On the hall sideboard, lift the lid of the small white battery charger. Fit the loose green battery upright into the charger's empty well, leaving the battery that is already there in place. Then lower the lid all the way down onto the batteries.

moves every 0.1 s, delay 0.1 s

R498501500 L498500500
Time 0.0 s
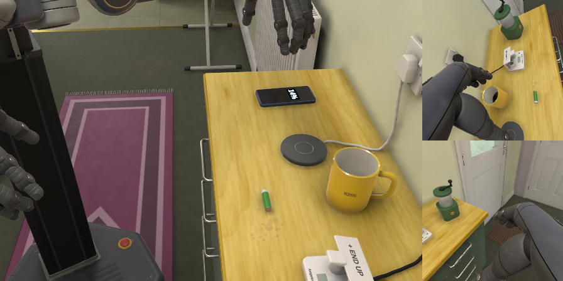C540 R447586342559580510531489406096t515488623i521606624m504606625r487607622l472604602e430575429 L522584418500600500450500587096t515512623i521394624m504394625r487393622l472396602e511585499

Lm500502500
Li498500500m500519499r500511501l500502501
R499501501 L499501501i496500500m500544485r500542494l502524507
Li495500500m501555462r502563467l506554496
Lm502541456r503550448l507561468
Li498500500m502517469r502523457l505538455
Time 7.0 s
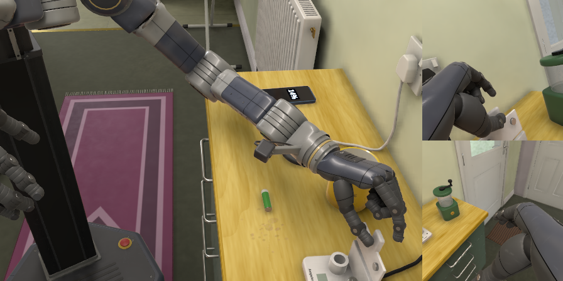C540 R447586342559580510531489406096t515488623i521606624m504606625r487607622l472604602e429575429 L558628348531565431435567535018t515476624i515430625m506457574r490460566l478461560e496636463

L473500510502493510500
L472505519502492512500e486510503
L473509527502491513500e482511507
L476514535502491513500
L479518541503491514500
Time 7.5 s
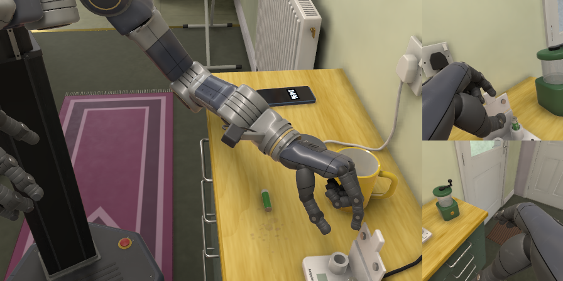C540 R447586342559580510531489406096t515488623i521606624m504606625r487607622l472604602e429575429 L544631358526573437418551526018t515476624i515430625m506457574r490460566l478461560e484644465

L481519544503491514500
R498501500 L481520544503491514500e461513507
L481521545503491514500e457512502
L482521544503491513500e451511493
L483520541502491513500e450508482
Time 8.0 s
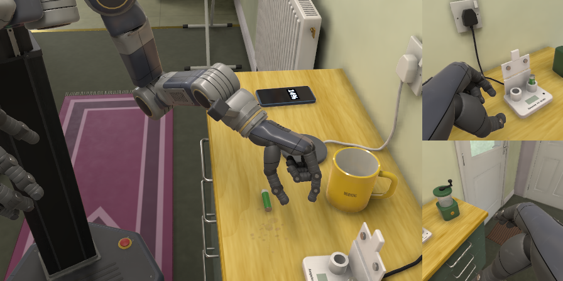C540 R447586342559580510531489406096t515488623i521606624m504606625r487607622l472604602e429576429 L534641382516581444404527512018t515476624i515430625m506457574r490460566l478461560e457652466

L484521537502491514500e456503477
L487522531503492513500e470500482
L490521525503493511500e483499491
L493517518502494508500
L495512510501496506500
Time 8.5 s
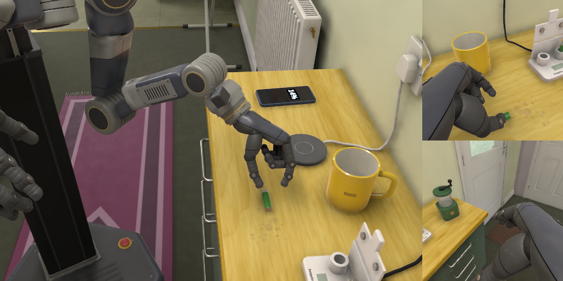C540 R447586341559580510531489406096t515488623i521606624m504606625r487607622l472604602e429576429 L527651399505586449400504497018t515476624i515430625m506457574r490460566l478461560e438652456

L497507506501498504500
L498505503501499502500
hold
hold
L498500501500500500500
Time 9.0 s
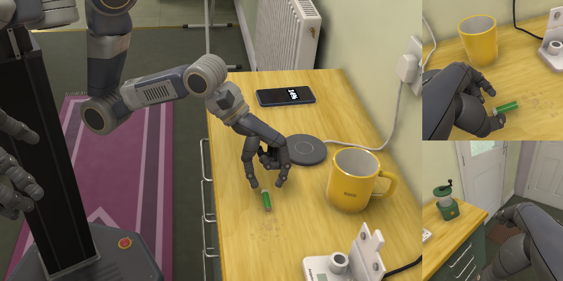C540 R447586342559580510531489406096t515488623i521606624m504606625r487607622l472604602e429576429 L526654401502587450400499494018t515476624i515430625m506457574r490460566l478461560e438652456

hold
L499501501t500498500i500502500
L499504501t500493499i500505499m500500499r500500499l501500499
L499507501t500498500i500501500m499500500
L498510501t500493499i500506499m500500499
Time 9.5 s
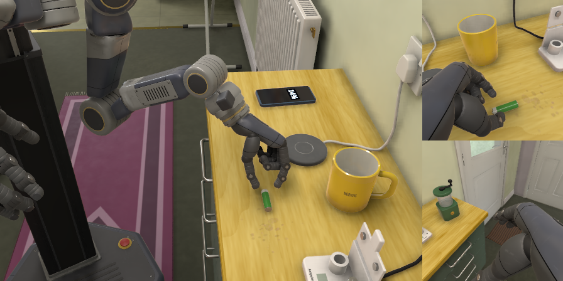C540 R447586342559580510531489406096t515488623i521606624m504606625r487607622l472604602e429576429 L526655401502587450400499494013t515472624i516433625m506457574r490460566l479461559e437652455

L498511501t501485496i502515496m500500497r500500497l500500498
L498511500t500499500i500501500m500500501r500499500l500500501
L499511501t500507502i499494502r500500501l500500501
L499509501
L499506500
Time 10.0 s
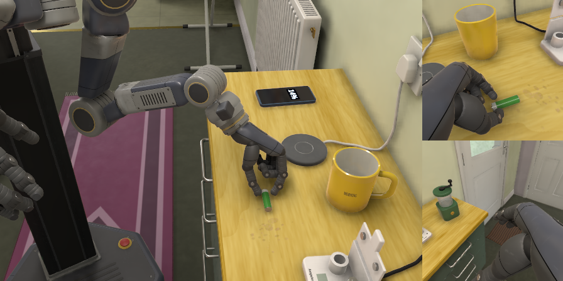C540 R447586342559580510531489406096t515488623i521606624m504606625r487607622l472604602e429576429 L526661401502587450400499494012t515472624i516434625m506457575r490460566l479461559e432651452

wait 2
Lt499502500i499498500
hold
L498503501t499496500i499503500
L498504501i500504500
Lt499495500i500505500
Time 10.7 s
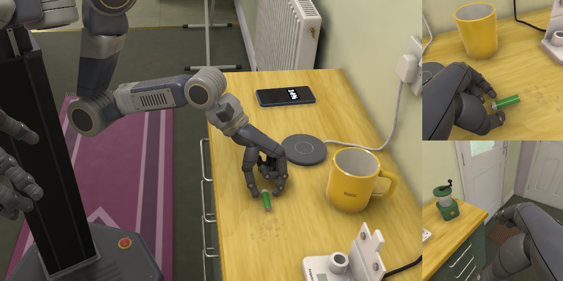C540 R447586342559580510531489406096t515488623i521606624m504606625r487607622l472604602e429576429 L526661401503586450400499494012t516472625i515434626m506457575r490460566l479461560e432651452

Lt499495500i500506500
Lt499495500i500506500
Lt499494500i501506500
L499505500t499494500i501507500
Lt499494499i501507499
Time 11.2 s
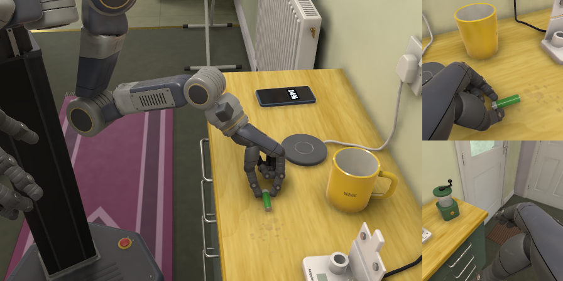C540 R447586342559580510531489406096t515488623i521606624m504606625r487607622l472604602e429576429 L526661402503586450400500494004t516467625i516440626m506457575r490460566l479461560e432651452

Lt499495498m500500499
Lt499490496i501510496m500500497r500500498l500500498
Lt500485495i502514495r500500497l501500497
Li502513495m500500497r500500497
L498504500i502513495m500500497r500500497l501499497
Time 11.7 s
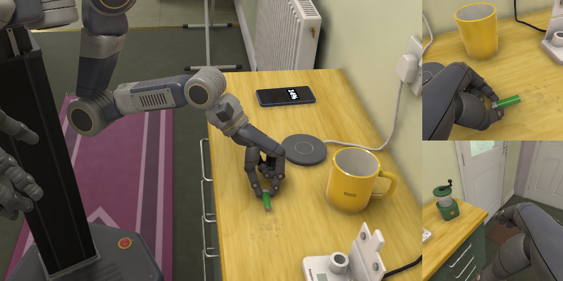C540 R447586342559580510531489406096t515488623i521606624m504606625r487607622l472604602e429576429 L526661402503586450400500494001t516466625i516443626m506456572r490460564l479461557e432651452

L498500500m500500497r500500497
L498495499502501500500
L499488498504503497500t501487496i502512496m500500497r500500497l500500498
L500483497507504495500t500491498i501508498l500500498
L501481496509506494500t501493498i501506498m500500497r500499498
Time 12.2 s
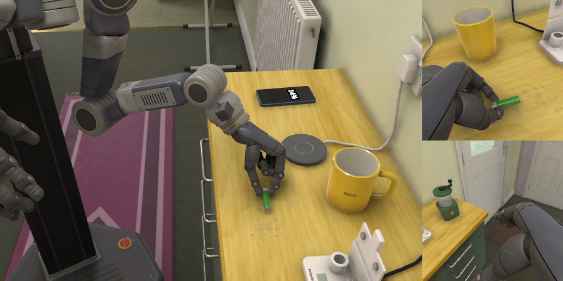C540 R447586341559580510531489406096t515488623i521606624m504606625r487607622l472604602e429576429 L526657401503589454400502497001t515466625i516442626m506456568r490460560l479460554e438652456

L501481495511508493500i501507498l500499499
L500485495510507494500r499498500
L500490496507505496500
L499495498504503498500
L499497500
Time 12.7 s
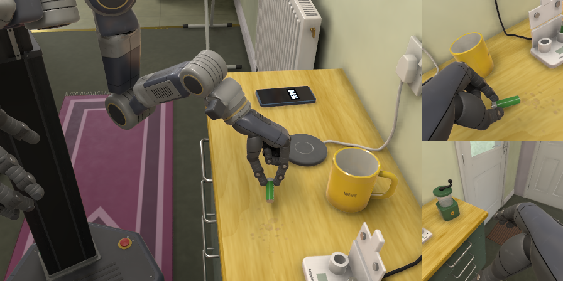C540 R447586342559580510531489406096t515488623i521606624m504606625r487607622l472604602e429576429 L527649399508595469401512509002t516466625i516442626m506456566r490458559l479459553e454653463

L499499500500501499500
hold
L498501501
hold
L499501501501500500500
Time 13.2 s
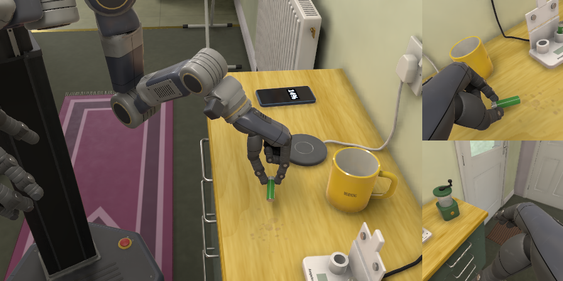C540 R447586342559580510531489406096t515488623i521606624m504606625r487607622l472604602e429576429 L527649398509595469401512510002t516466625i516442626m506456566r490458559l479459553e454653463

L500500497503501498500e520497508
L501499492505503496500
L503498488508505495500
L504496484510507494500
L505495481511508493500
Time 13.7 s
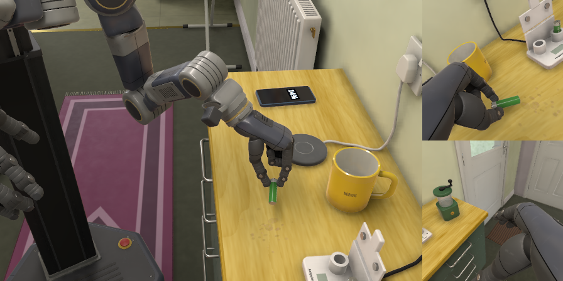C540 R447586342559580510531489406096t515488623i521606624m504606625r487607622l472604602e429576429 L529648395513597478403517517002t516466625i516442626m506456566r490458559l479459553e468650466

L505495480512509492500
L506495480513509491500
L506495480513509491500
L505495480513509492500
L505495479513509492500
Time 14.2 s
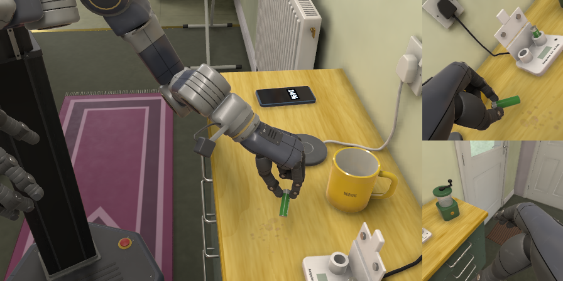C540 R447586342559580510531489406096t515488623i521606624m504606625r487607622l472604602e429576429 L533645384526597498411524538002t516466625i516442626m506456566r490458559l479459553e488643461

L505495479512508491500e530480483
L505496480512508491500
L506496480513509492500
L505495480513509492500
L505495480512509491500
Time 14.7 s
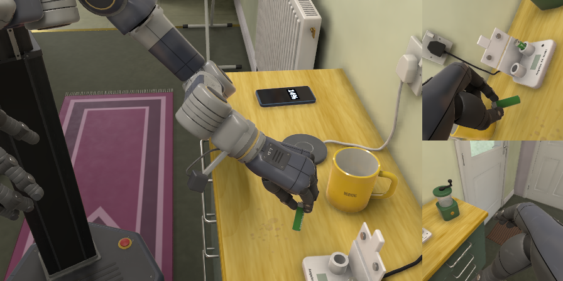C540 R447586342559580510531489406096t515488623i521606624m504606625r487607622l472604602e429575429 L538642373542589516423525558002t516466625i516442626m506456566r490458559l479459553e500633452

L505496481512509491500
L505496481513509492500
L506496481513509492500
L506497481513509492500
L506497482513508491500t502492498i501508497l500500501e511481483
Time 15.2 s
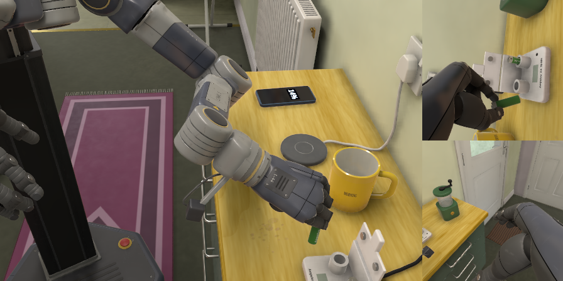C540 R447586342559580510531489406096t515488623i521606624m504606625r487607622l472604602e429576429 L542639363559576529438520576002t516466625i516442626m506456566r490458559l479459553e506625442

L506499485512509491500t502493498i501507498
L507502488512509492500
L508505493512508493500t500492498
L508506496510507493500
L506506499508506494500
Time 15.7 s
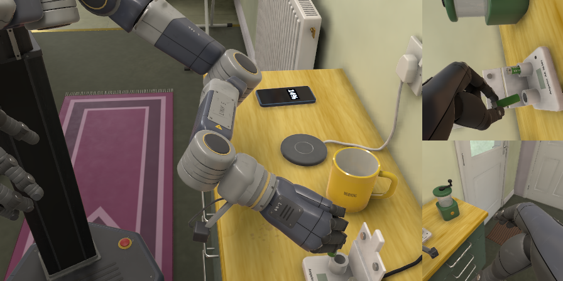C540 R447586342559580510531489406096t515488623i521606624m504606625r487607622l472604602e429576429 L547639356574558534453509588002t517466625i516442626m506456566r490458559l478459553e509619439

L504505500506504496500
L502503501503502498500
L501502501501501499500
hold
hold
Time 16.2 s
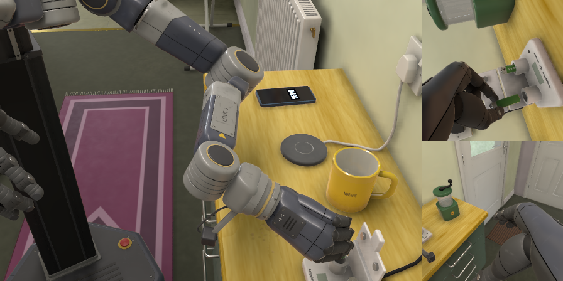C540 R447586342559580510531489406096t515488623i521606624m504606625r487607622l472604602e429575429 L550641356579551534458504591002t516466625i516442626m506456566r490458559l478459553e510619439

hold
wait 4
L499501500502501500500
L498503500504502500500
L498506499504502499500
L498508499503502499500
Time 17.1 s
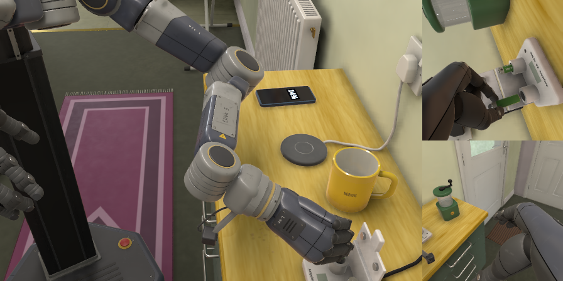C540 R447586342559580510531489406096t515488623i521606624m504606625r487607622l472604602e429575429 L550643356580549535460500592002t516466625i516442626m506456566r490458559l478459553e510619439

L498509500
L498509501
L499510501
L499511500
L498510500
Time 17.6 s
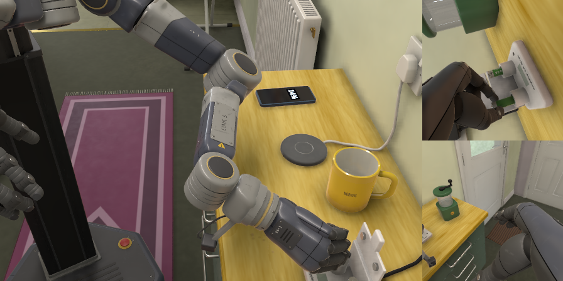C540 R447586342559580510531489406096t515488623i521606624m504606625r487607622l472604602e429575429 L550647356580549535461499592002t516466625i516442626m506456566r490458559l478459553e509621439

L498507500e501497498
hold
hold
hold
L499500500500499500500t500497499i501504499
Lt500499500i500501500
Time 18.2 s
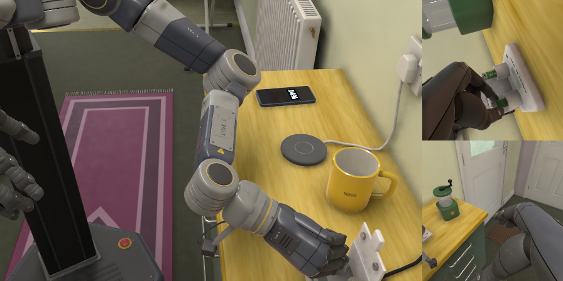C540 R447586342559580510531489406096t515488623i521606624m504606625r487607622l472604602e429575429 L550649356580549535460499592002t516466625i516442626m506456566r490458559l478459553e509621439

Lt500502500i500498500
Lt500503500i499497500
L498500501t500504500i499496500
L498499501500501500500t500507500i499492500m500500502r500500502l500500501
L498494501t499505499l501502503
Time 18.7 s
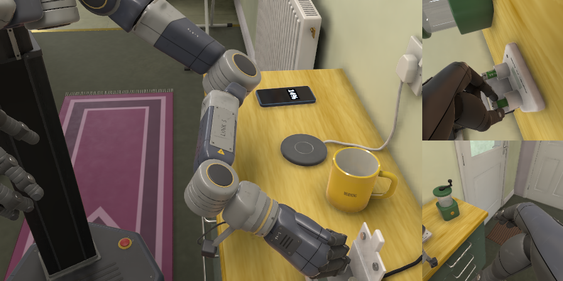C540 R447586342559580510531489406096t515488623i521606624m504606625r487607622l472604602e429575429 L549649356580549535460499592008t516470625i515438626m506456566r490458559l478459553e509621439

L498487500499500501500i500496499m500500502
L499478500498499503500t499500500m500500502r500500502l500500503
L501469500497498506500m500500502r500500502l500500503
L505463498496498509500m500500502r500500502l500500502
L509462497495498510500m500500502r500500502
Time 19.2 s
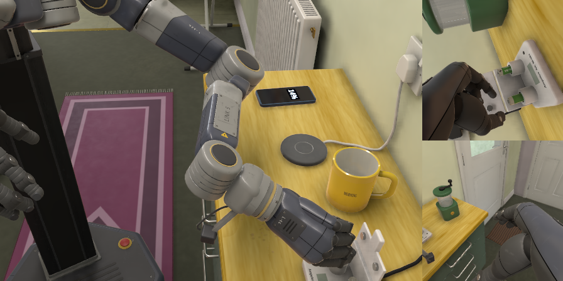C540 R447586342559580510531489406096t515488623i521606624m504606625r487607622l472604602e429575429 L550636355574557534459499591014t515473625i515433625m506456569r490458563l478461558e511616438

L514467497494497511500m500500502l501500501e510479492
L518475498494497511500i500501500m500500502e509480494
L520487499494497510500m500500502r500501501
L519498501495498509500m500500502
L514506502497498506500m500500502r500501501
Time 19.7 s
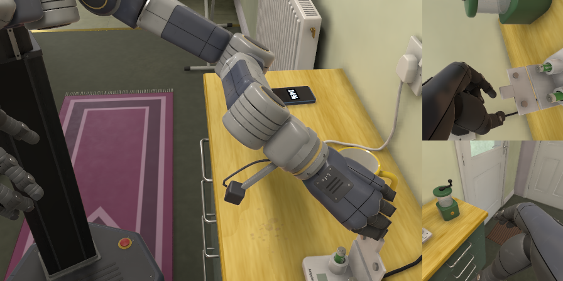C540 R447586342559580510531489406096t515488623i521606624m504606625r487607622l472604602e429575429 L559626354561573531454500589013t515473625i515433625m506457572r490459565l479461559e515609436

L509510501498499503500m500500502
L503512501r500501501
L501510501
L499506501500500500500
hold
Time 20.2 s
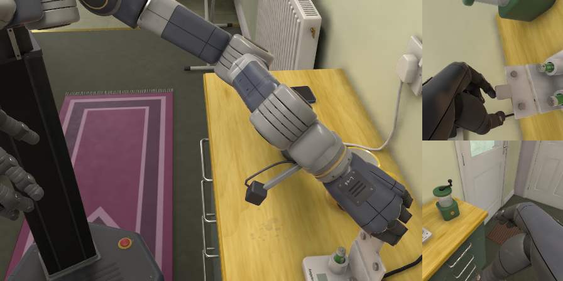C540 R447586342559580510531489406096t515488623i521606624m504606625r487607622l472604602e429575429 L563631354557577530453500588013t515473625i515433625m506457574r490460566l479461559e514611437

hold
L499500500
L498500500
L494499500
L488498500
L483499500
L480500500
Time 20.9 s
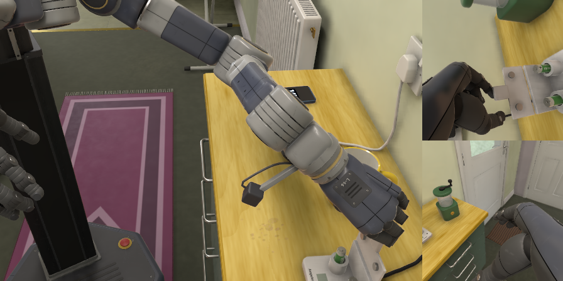C540 R447586342559580510531489406096t515488623i521606624m504606625r487607622l472604602e429575429 L560630354557577530453500589013t515473625i515433625m506457574r490460566l479461559e513612437

L478502499
L478505499
L479508499e499502498
L481511499
L483514500
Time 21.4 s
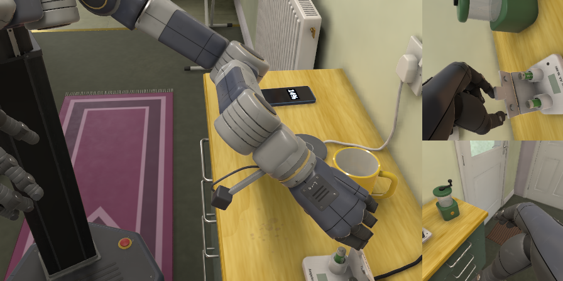C540 R447586342559580510531489406096t515488623i521606624m504606625r487607622l472604602e429576429 L549633353557577530453500589013t515473625i515433625m506457574r490460566l479461559e512615437

L485515500
L488515500
L491514499
L494512500
L496510500
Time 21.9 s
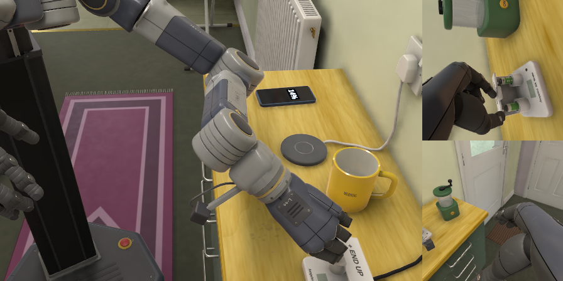C540 R447586342559580510531489406096t515488623i521606624m504606625r487607622l472604602e429576429 L543640353557577530453500588013t515473625i515433625m506457574r490460566l479461559e509619437

L498509500
L498510501
L498512501
L499513501
hold
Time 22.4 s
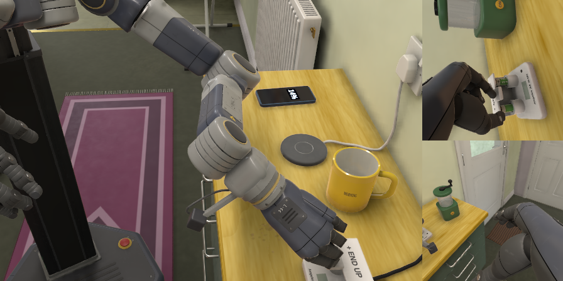C540 R446586342559580510531489406096t515488623i521606624m504606625r487607622l472604602e429576429 L542642353558576529453502588013t515473625i515433625m506457574r490460566l479461559e508621437

hold
L499509501
L499505501
L499499501i501499501
L499493501
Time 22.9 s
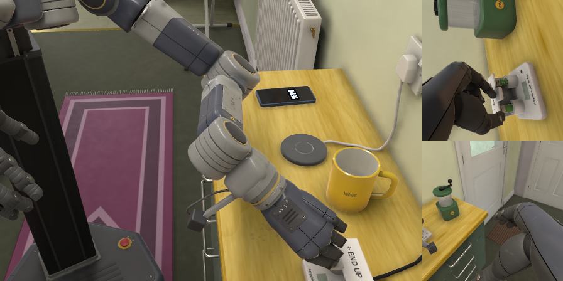C540 R447586341559580510531489406096t515488623i521606624m504606625r487607622l472604602e429576429 L542642353557576529453501588013t515473625i515434625m506457574r490460566l479461559e509620437

L498488501e506489497
L498487501
L498492502
L499497501i499501499
hold
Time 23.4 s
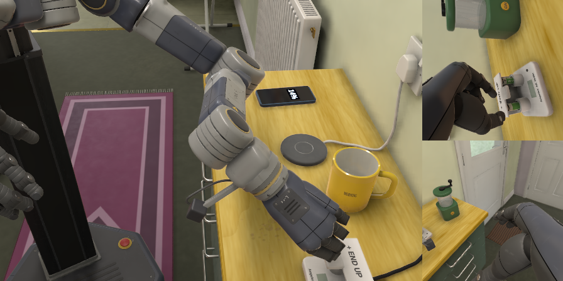C540 R447586342559580510531489406096t515488623i521606624m504606625r487607622l472604602e429576429 L542637353557577530453500588013t515473625i516433626m506457574r490460566l479461559e510618436

hold
hold
hold
L493495502t500508499i500492500
L487490503t500517499i500483500
L481486506t500524500i500476500
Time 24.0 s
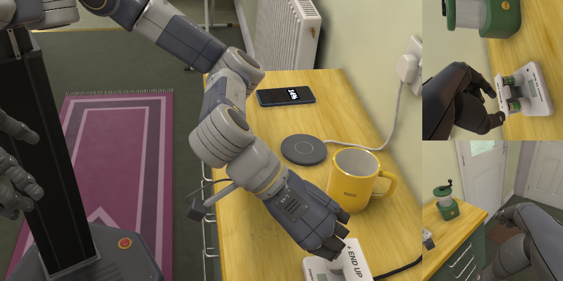C540 R447586342559580510531489406096t515488623i521606624m504606625r487607622l472604602e429576429 L541636353557577530453500589019t515477624i515429625m506457574r490460566l479461559e510617436

L476485509t500525500i500474500
L471483512t500522499i500480499
L467482514t500515498i500486498
L468484515
L471487514
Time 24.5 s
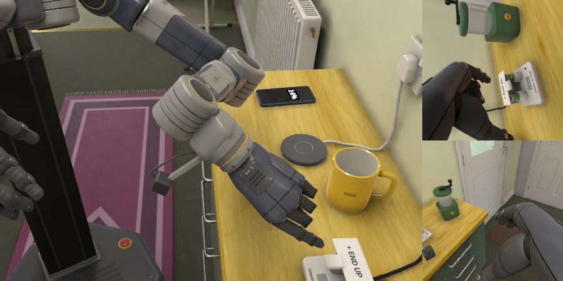C540 R447586342559580510531489406096t515488623i521606624m504606625r487607622l472604602e429576429 L527627359557577529454501589069t515510623i515396624m506457574r490460566l479461559e510617435

L477491511e501494494
L484494508t500501500
L490496505
L493498503
hold
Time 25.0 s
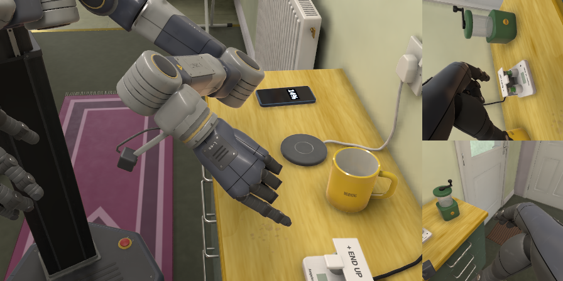C540 R447586342559580510531489406096t515488623i521606624m504606625r487607622l472604602e429575429 L517623364557577530453500588072t515513623i515394624m506457574r490460566l479461559e510616433

hold
hold
hold
hold
hold
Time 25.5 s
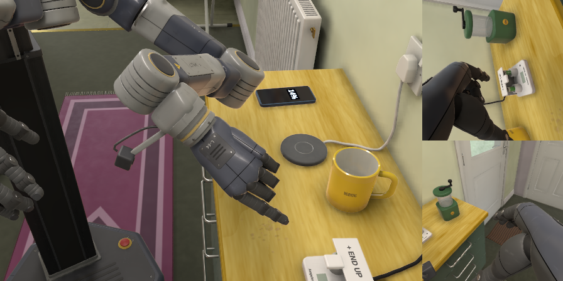C540 R447586342559580510531489406096t515488623i521606624m504606625r487607622l472604602e429575429 L517623364557577530453500588072t515512623i515394624m506457574r490460566l479461559e510616433

hold
hold
hold
hold
hold
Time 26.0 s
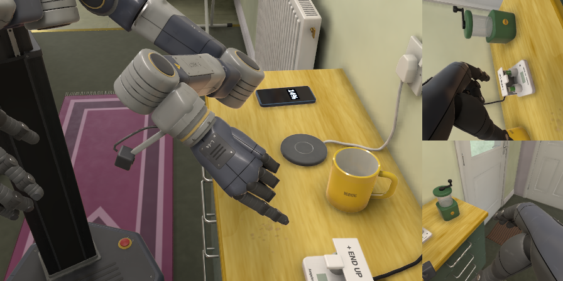C540 R447586342559580510531489406096t515488623i521606624m504606625r487607622l472604602e429575429 L517623364557577530453500588072t515512623i515394624m506457574r490460566l479461559e510616433

done
